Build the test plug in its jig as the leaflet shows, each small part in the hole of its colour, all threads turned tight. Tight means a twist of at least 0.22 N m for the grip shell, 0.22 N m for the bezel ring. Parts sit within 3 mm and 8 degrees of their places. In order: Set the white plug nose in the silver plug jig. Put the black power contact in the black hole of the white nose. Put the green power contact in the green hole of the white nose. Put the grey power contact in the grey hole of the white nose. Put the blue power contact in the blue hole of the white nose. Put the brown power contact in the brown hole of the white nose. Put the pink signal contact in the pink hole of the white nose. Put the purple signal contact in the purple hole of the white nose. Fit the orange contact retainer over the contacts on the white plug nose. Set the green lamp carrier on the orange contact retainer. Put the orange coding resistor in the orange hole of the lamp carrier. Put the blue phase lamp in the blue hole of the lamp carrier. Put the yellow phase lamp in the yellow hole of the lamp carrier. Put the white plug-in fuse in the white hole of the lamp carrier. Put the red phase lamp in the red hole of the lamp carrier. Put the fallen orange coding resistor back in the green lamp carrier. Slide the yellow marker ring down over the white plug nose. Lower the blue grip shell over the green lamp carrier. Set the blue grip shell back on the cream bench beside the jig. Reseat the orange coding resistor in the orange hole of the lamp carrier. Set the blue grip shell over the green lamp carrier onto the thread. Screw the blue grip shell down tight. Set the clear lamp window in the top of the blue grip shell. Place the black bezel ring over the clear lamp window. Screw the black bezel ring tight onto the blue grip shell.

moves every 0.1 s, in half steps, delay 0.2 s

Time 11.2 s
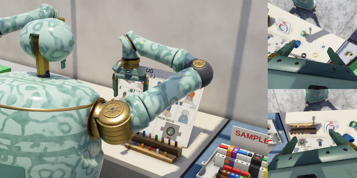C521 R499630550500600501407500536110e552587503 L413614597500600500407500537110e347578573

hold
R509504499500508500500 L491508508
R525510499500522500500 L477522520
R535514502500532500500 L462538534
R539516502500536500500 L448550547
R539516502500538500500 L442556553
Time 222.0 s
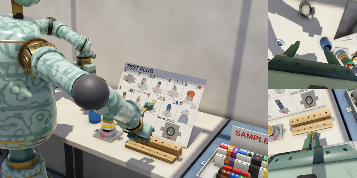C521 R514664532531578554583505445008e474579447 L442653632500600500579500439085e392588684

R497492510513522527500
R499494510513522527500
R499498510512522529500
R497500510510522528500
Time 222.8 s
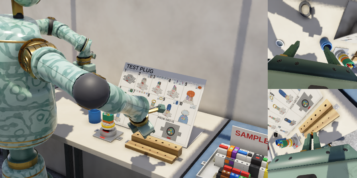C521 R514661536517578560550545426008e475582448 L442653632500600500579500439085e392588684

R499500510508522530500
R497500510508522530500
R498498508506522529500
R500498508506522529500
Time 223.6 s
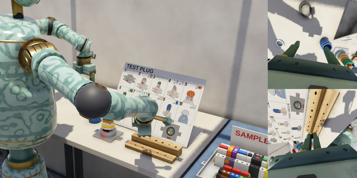C521 R513661540503576565498565424008e475590449 L442653632500600500579500439085e392588684

R500498508503520530500
R497498510503520530500
R498498508501520530500
R498498508501520532500
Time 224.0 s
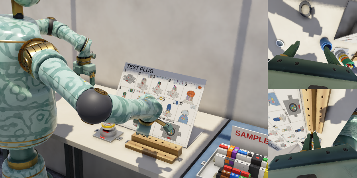C521 R513660542496575567470563428008e476594450 L442653632500600500579500439085e392588684

R500498508501520532500
R499500510501522532500
R499498510501520532500
R498498508501520532500
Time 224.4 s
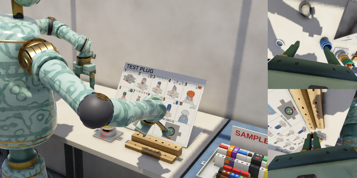C521 R513660544489572568444553436008e477598452 L442653632500600500579500439085e392588684

R498498508499520531500
R499498510499518531500
R500500508497518530500
R498502508496518532500
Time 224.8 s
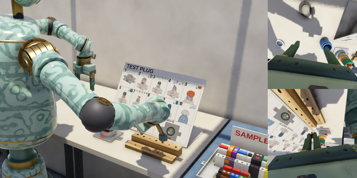C521 R513660546483569570424536446008e478602454 L442653632500600500579500439085e392588684

R500504508496518532500
R500508508497518530500
R500518508498516529500
R498528506497512524500
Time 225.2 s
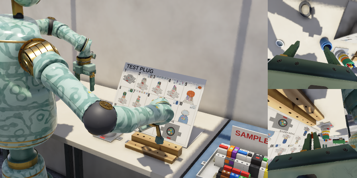C521 R513661548476566572411514457008e479606457 L442653632500600500579500439085e392588684

R499536504498508512500
R499542502
R500544500500500500500
R501542498
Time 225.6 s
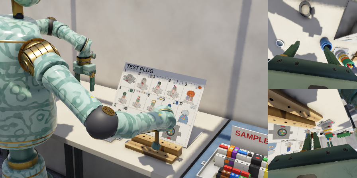C521 R513668549473563573406501465008e479611460 L442653632500600500579500439085e392588684

R500536500
R500530500
R500518500
hold
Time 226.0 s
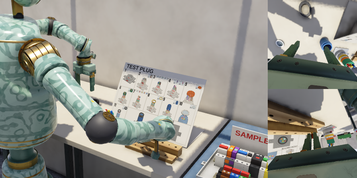C521 R513677549473563573407501464008e479616463 L442653632500600500579500439085e392588684

hold
hold
hold
R498508501
R497518503501500498500
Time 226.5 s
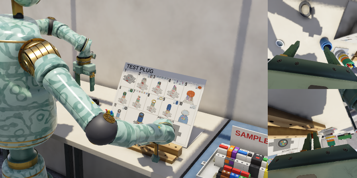C521 R513679549473563573406501465008e479616463 L442653632500600500579500439085e392588684

hold
R500504500
hold
hold
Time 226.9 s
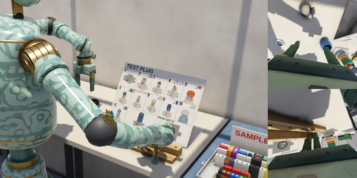C521 R512681549473563573407502465008e478618464 L442653632500600500579500439085e392588684

hold
R500502500498500499500
R500506500
R500508500
R500506500
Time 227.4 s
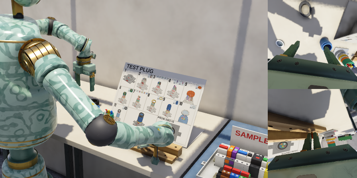C521 R512682549474564572407501464008e479618464 L442653632500600500579500439085e392588684

R500506500
R500506500
hold
hold
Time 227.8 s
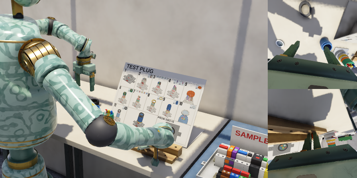C521 R513684549473564572407501464008e478619465 L442653632500600500579500439085e392588684

hold
hold
hold
R500500500500500500513
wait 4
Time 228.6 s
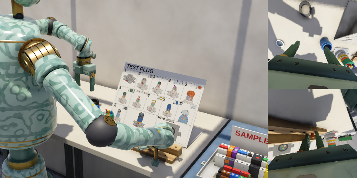C521 R513684549473564572407501464021e479619465 L442653632500600500579500439085e392588684

hold
R498496499
R498474499
R500450500
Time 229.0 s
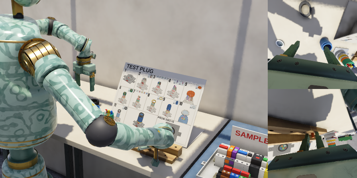C521 R513683549473564572407501464021e478619465 L442653632500600500579500439085e392588684

R498444499
R498448499
R500470500
R500490500
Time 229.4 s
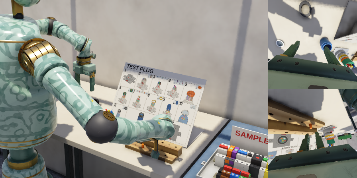C521 R512673549474564572406501465021e479613461 L442653632500600500579500439085e392588684

hold
hold
R498498499500490487500
R498498499499482477500
R500498500500478473500
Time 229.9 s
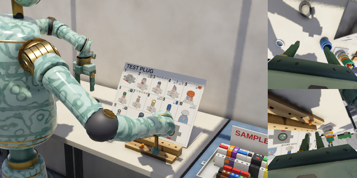C521 R513671549474565571408505462021e479612461 L442653632500600500579500439085e392588684

R500498500498476472500
R500498500498476472500
R500500500498476472500
R500500500497476474500
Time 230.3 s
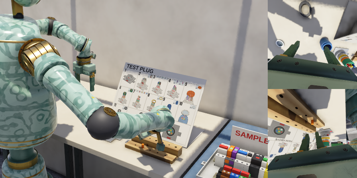C521 R513671549476571566419523446021e480610461 L442653632500600500579500439085e392588684

R500498500499476475500
R500498500499474475500
R498498499497474476500
R498498499497472476500
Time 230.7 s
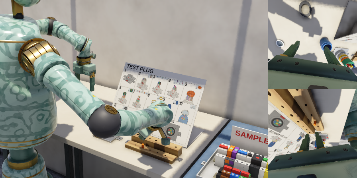C521 R513671549478576561437537432021e481609461 L442653632500600500579500439085e392588684

R500498500497472476500
R498500499498474479500
R498498499498472479500
R500498500496472478500
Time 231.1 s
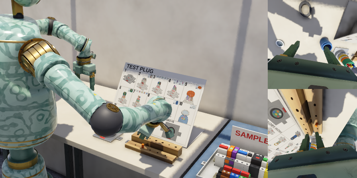C521 R513671549480581555461545420021e483608462 L442653632500600500579500439085e392588684

R500498500496472478500
R500498500496470478500
R500498500496470480500
R498498499495470482500
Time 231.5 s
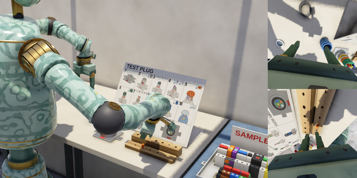C521 R513670549483586548488547412021e484608463 L442653632500600500579500439085e392588684

R501498498498470480500
R501498498498470480500
R500496500495470482500
R498498499495470484500
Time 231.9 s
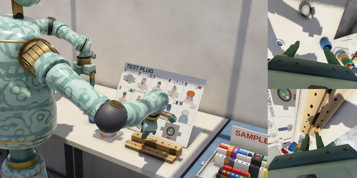C521 R513670549485589542516544412021e486607465 L442653632500600500579500439085e392588684

R500498500495468484500
R500498500495468484500
R500496500495468484500
R498498499494468486500
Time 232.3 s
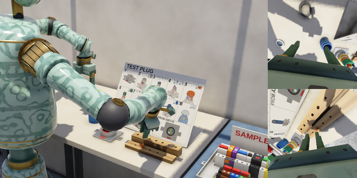C521 R513670549487593535542537417021e487606467 L442653632500600500579500439085e392588684

R498498499494468486500
R501498498494468486500
R501496498493468488500
R498496499493466488500
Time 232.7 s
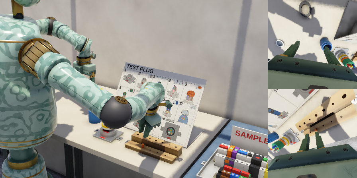C521 R513669549490596527565527429021e489605469 L442653632500600500579500439085e392588684

R500496500493466488500
R500498500493468489500
R498498499492468491500
R501496498494466492500
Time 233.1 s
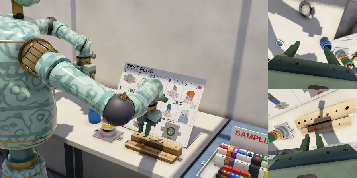C521 R513669549493598520583517447021e491605471 L442653632500600500579500439085e392588684

R501498498494466492500
R500498500492466491500
R500496500492466491500
R498498499492466493500
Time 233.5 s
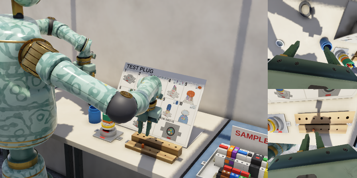C521 R513668549495599513595509471021e493603474 L442653632500600500579500439085e392588684

R499500498492466493500
R501502498492466493500
R500508500491466495500
R500518500491470495500
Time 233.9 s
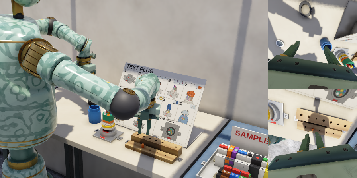C521 R513668549498600505600502497021e495602477 L442653632500600500579500439085e392588684

R501528498493476496500
R498528499496486499500
R498526499
R500514500
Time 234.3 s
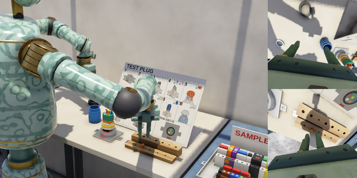C521 R513674549500600500599500515021e496604480 L442653632500600500579500439085e392588684

hold
hold
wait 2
R497520497501500498500
R496540493
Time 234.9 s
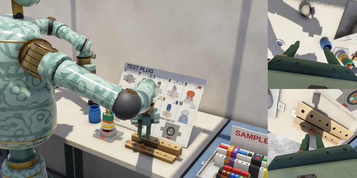C521 R513676549500600500599500515021e496605480 L442653632500600500579500439085e392588684

R499540496
R501532498
R498518499
hold
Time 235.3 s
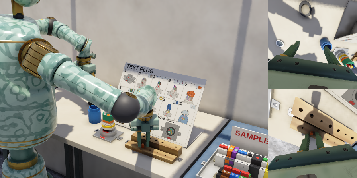C521 R513684548500600500599500515021e495608481 L442653632500600500579500439085e392588684

R500498500
hold
hold
R500498500501500498487
hold
